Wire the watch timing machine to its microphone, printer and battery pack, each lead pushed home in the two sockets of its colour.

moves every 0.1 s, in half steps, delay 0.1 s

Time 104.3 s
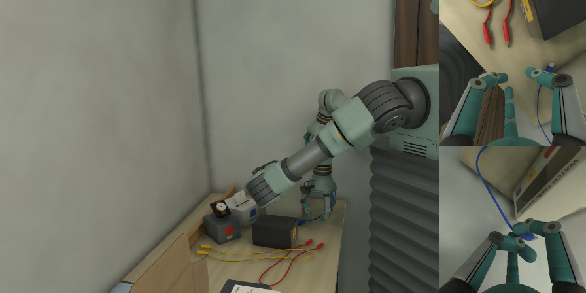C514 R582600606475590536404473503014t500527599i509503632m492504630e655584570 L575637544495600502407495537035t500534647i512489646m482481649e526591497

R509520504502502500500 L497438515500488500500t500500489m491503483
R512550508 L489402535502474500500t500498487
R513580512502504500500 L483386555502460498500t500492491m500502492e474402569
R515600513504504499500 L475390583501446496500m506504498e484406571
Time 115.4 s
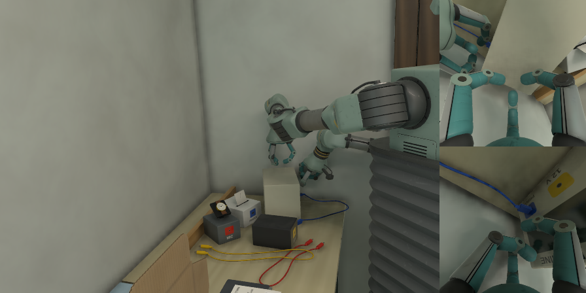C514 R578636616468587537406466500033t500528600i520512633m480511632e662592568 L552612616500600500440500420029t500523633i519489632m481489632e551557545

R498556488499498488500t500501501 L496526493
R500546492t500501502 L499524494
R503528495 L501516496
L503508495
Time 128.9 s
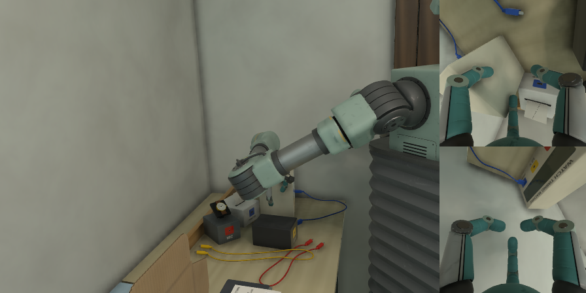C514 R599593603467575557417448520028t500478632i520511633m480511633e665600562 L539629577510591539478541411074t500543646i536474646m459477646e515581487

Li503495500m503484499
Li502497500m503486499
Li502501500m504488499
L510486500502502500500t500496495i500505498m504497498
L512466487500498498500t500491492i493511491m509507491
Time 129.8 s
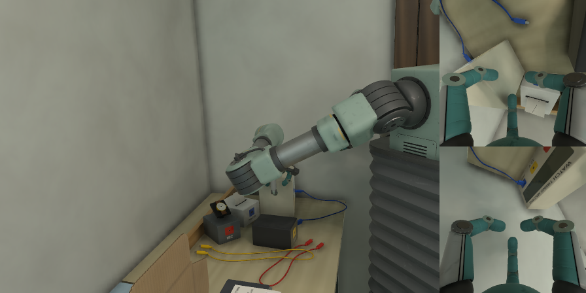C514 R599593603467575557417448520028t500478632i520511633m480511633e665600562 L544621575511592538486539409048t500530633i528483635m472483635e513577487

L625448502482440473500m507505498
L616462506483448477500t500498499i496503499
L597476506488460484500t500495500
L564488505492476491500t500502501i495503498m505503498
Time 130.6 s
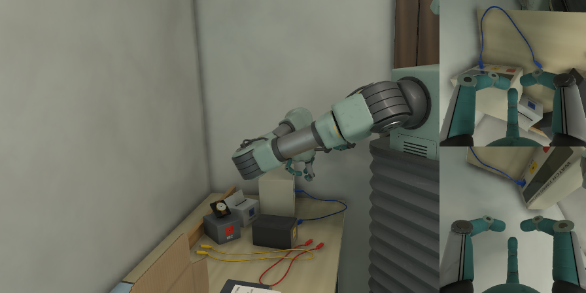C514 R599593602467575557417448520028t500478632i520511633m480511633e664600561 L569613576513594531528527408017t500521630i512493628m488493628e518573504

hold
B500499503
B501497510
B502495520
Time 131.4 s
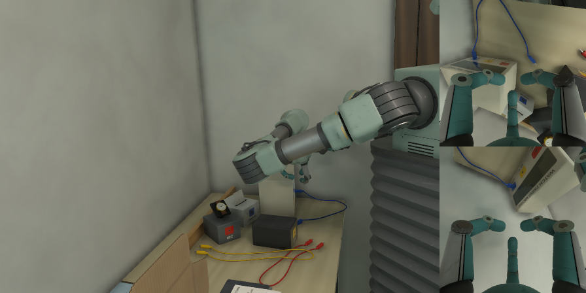C514 R591593600463575554416448514028t500478632i520511633m480511633e660600565 L563613571510594532535527410029t500523633i519489632m481489632e518574496

B508483567
B509482573
B510481578
B511480582
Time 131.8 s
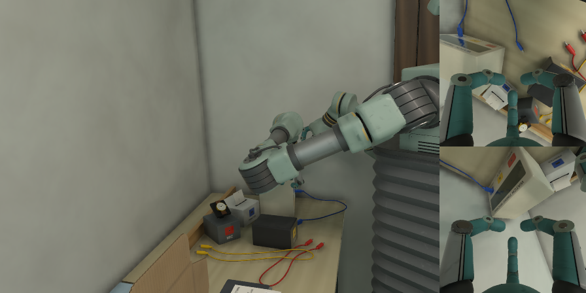C514 R572593592452575545415448496028t500478632i520511633m480511633e648600571 L550613558503594534553527420029t500523633i519489632m481489632e522574478

B511479585
B511479586
B511479586
L504496499 B510479584
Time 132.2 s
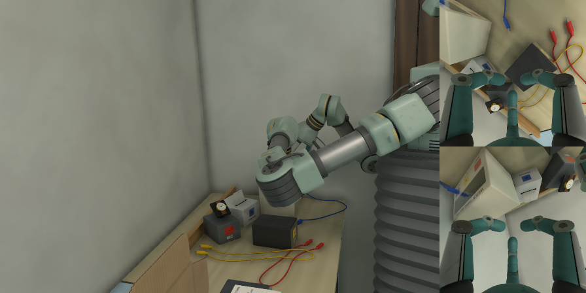C514 R552593578443575533418448475028t500478632i520511633m480511633e631600576 L539613540495594534571527435029t500523633i519489632m481489632e531574455

B510480581
B509481576
B509483571
B508484564
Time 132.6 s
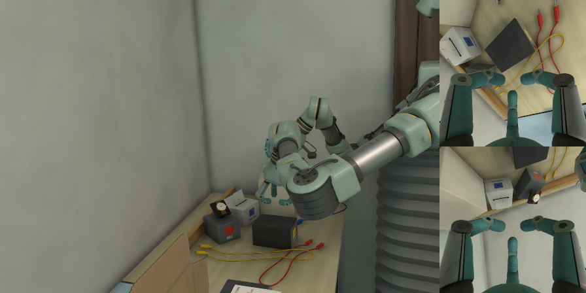C514 R539593563437575521425448459028t500478632i520511633m480511633e615600576 L534613523488594532582527450029t500523633i519489632m481489632e545573436

B507486557
B505488548
B504491538
B503493528
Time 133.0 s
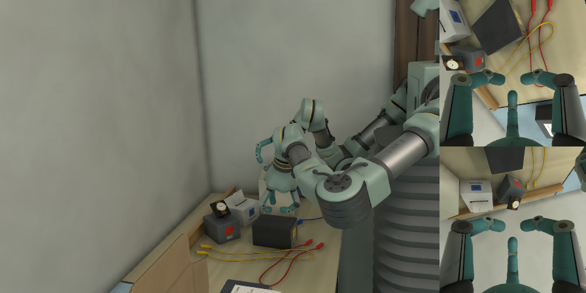C514 R529593547435575509433448447028t500478632i520511633m480511633e603600574 L532613507483594529590527466029t500523633i519489632m481489632e557573424

B502495517
hold
hold
hold
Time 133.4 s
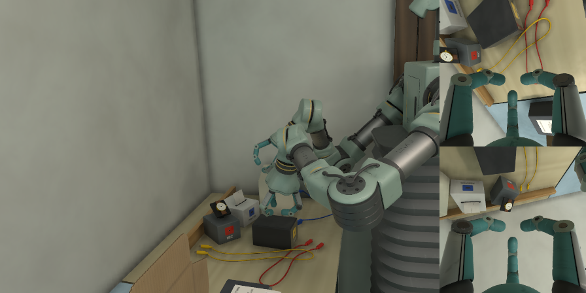C514 R528593543434575506436448444028t500478632i520511633m480511633e599600573 L532613503482594529591527470029t500523633i519489632m481489632e562573421

hold
R498500519499498496500t500495500i504502500m496502500 L515502521500496498500
R490506541498496492500t500489502i511507504m489507504 L530508545501490496500
R481518565499492486500t500486509i518510514m482511514 L548522574500480492500
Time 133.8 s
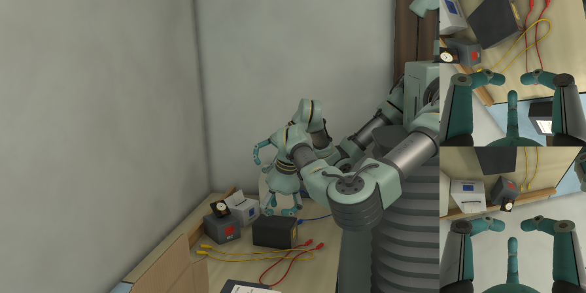C514 R528593544435576506435449444032t500476632i521512633m479512633e599600574 L533613504482594528592527470029t500523633i519489632m481489632e561574421

R475532583497488478500t500480513i519511513m481511513 L559534594501470487500
R470542598498482470500t500485511 L568544608501460484500
R466548607496478464500 L573548615502452481500e486542617
R462550612494474460500m498501501 L576550619502446479500e494544626
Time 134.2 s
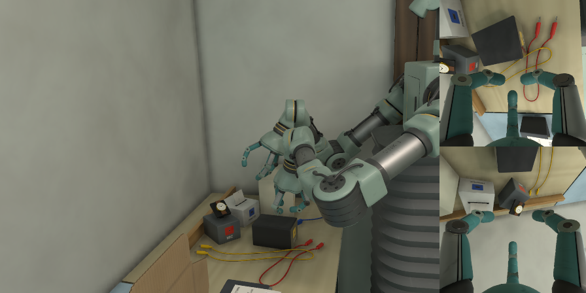C514 R524598555443582502433455440074t500456645i540523646m460523646e599597584 L540618517484595527596521483029t500523633i519489632m481489632e558577433

R462550612491474459500 L579552620502442479500
R462550612491472459500t500498500 L577552621502440479500
R464550610490474461500t500498500 L576552619502442479500
R467550603491476465500 L575550615500446482500
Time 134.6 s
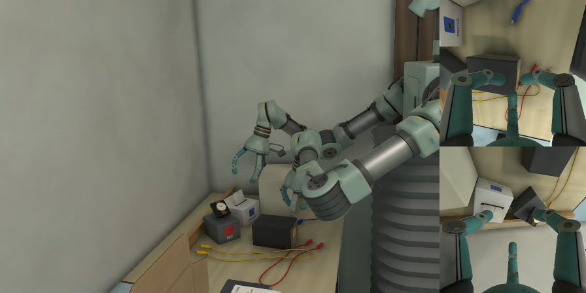C514 R517608575466594491434470431079t500453647i542524647m458524647e596590595 L554628538488597522598508518029t500523633i519489632m481489632e557583454

R469546594492480471500 L572548607501452484500e535536619
R475546577493484479500 L565544597499460488500e539536606
R484546559495488487500 L554540583500470490500
R493548536 L541542559501480494500
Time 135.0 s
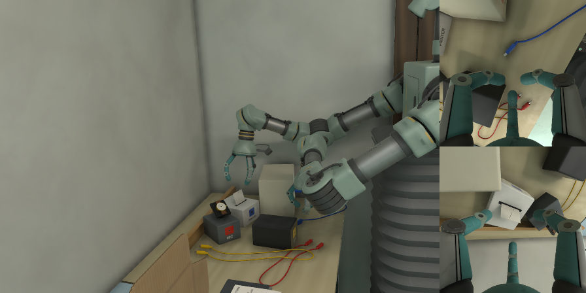C514 R512615589482597484438476426080t500452647i542524647m458524647e590579598 L563635554491598519591501540029t500523633i519489632m481489632e561588473

R498544519 L526540537
R501530506 L516530517
R504516499502500500500
hold
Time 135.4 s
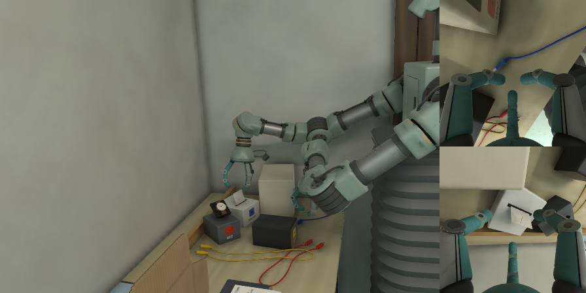C514 R511623594485597482439477424080t500452647i542524647m458524647e589577598 L569642562492598518588498548029t500523633i519489632m481489632e567593482

R503498497
hold
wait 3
R503496495
R505494493 L501498494
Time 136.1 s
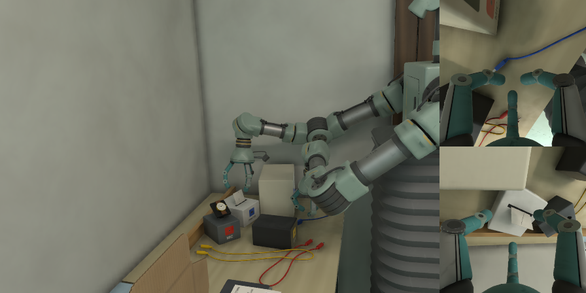C514 R511624594486597483439477424080t500452647i542524647m458524647e589577598 L569643562492598519588498548029t500523633i519489632m481489632e567593482

R504494491
hold
R503496495
hold
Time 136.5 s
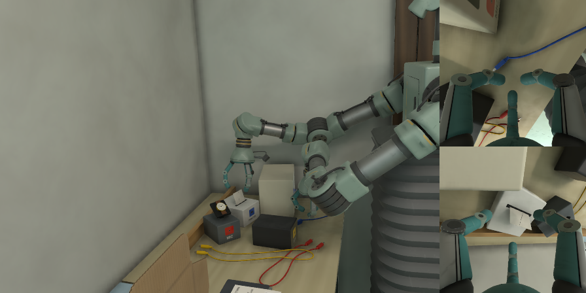C514 R511624593486597483439477424080t500452647i542524647m458524647e589577597 L569643562492598519588498548029t500523633i519489632m481489632e567594481

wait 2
Lt500490503
L502496498t500484504
Lt500478495
Lt500473483
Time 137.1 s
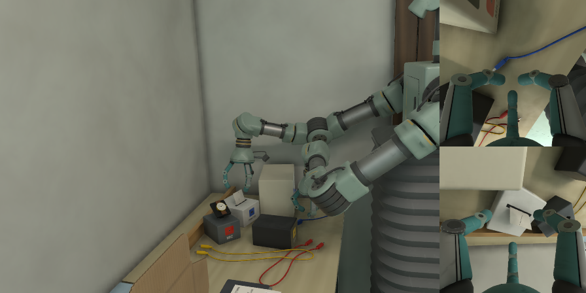C514 R511624593486597483439477424080t500452647i542524647m458524647e589577597 L569643562492598519588498548024t500515636i519489632m481489632e567594481

Lt500474480
Lt500477478
Lt500481479
Lt500488485
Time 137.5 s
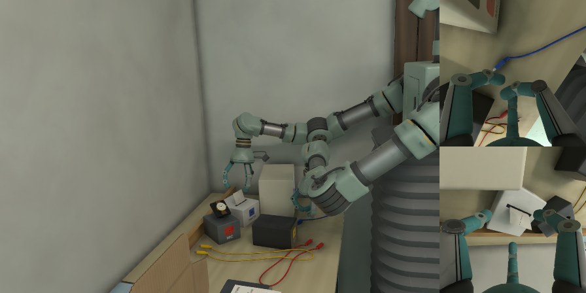C514 R511624593486597483439477424080t500452647i542524647m458524647e589577597 L569643562492598519588498548025t500484616i519489632m481489632e567593481

Lt500494493
hold
hold
R509456494 L497510523491492506500t500500498
R512416491 L492524549482484512500
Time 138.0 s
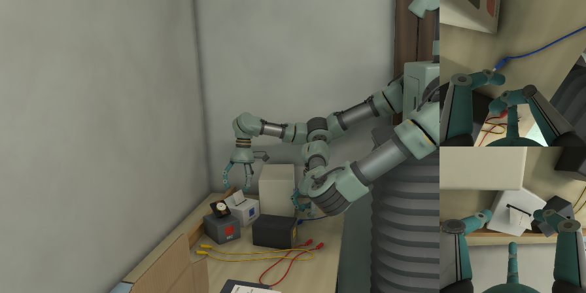C514 R511624593486597483439477424080t500452647i542524647m458524647e589577597 L569643562492598519588498548033t500472602i519489632m481489632e567593481

R514386489 L491542563479480515500t500500499
R514386491 L492554559481482514500t500500501
R512406491 L496556538486488511500t500500502
R509428492 L498550519493494506500
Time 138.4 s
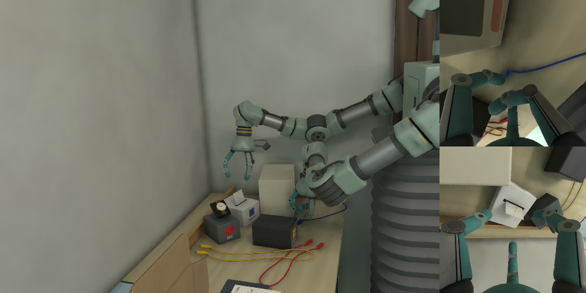C514 R512610592485597483439477424080t500452647i542524647m458524647e588574599 L567649570485599508583508555033t500472601i519489632m481489632e571592495

R507456492 L499532504
hold
hold
L502498498
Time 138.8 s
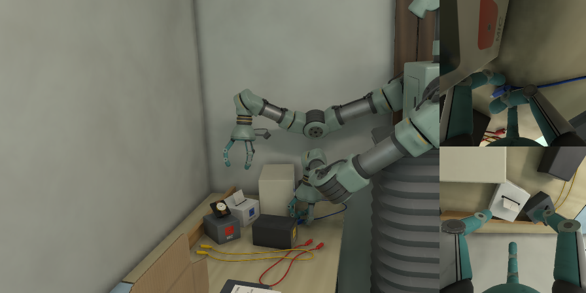C514 R513601591486597483439477424080t500452647i542524647m458524647e587570600 L566655572482598504581512557033t500472603i519489632m481489632e576593500

R503496497
hold
Li496503502m504503502
Li495503500
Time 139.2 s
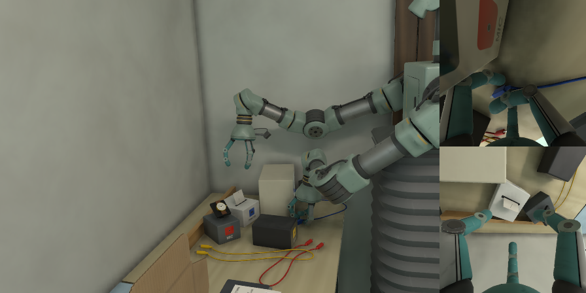C514 R513601591486597483439477424080t500452647i542524647m458524647e587570600 L566656573482598504581512557033t500472602i519489632m481489632e576594500

Li494503499m504503501
Li493504498m506504499
Li494504498m506504498
Li494504498m506505498
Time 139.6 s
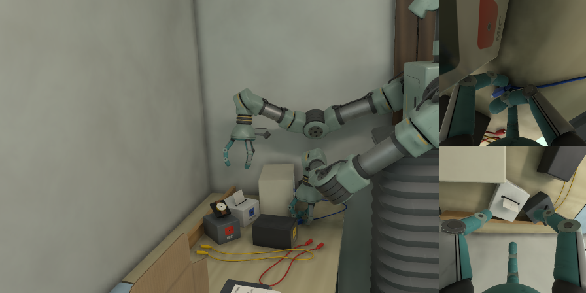C514 R513601591486597483439477424080t500452647i542524647m458524647e587570600 L566656572482598504581512557024t500472603i514492632m486492633e576594499

Lt500500499i494504497m506505497
Lt500501498i493503497m507504496
Lm508503496
Lt500501498m507501496
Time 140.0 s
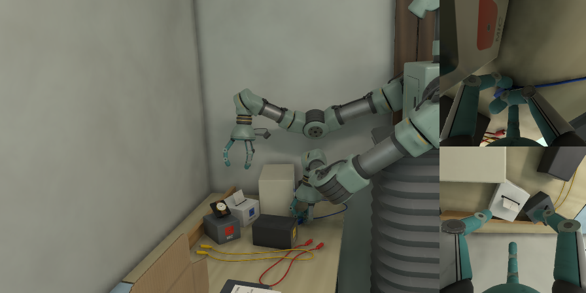C514 R513601591486597483439477424080t500452647i542524647m458524647e587570600 L566656573482598504581512557016t500472602i509496631m491497631e576594499

Lt500500498
hold
hold
R496486493500500498500t500508495i493496495m507496495 L502472498t500500501
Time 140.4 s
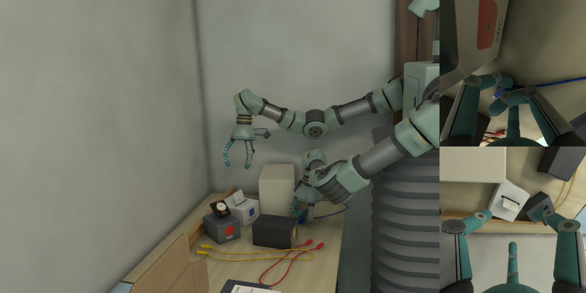C514 R513601591486597483439477424080t500452647i542524647m458524647e587570600 L566656572482598504581512557015t500472599i509497631m491497631e576594499

R485478489500498498500t500512491i490494491m510494491 L503446495500502502500
R471476480499496496500t500512490i489494489m510494490 L503424483504514511500
R463484469499492494500t500513490i489494490m511494490 L502422469509530523500
R473488450498490490500t500510494i490494494m510494494 L490432463511546534500
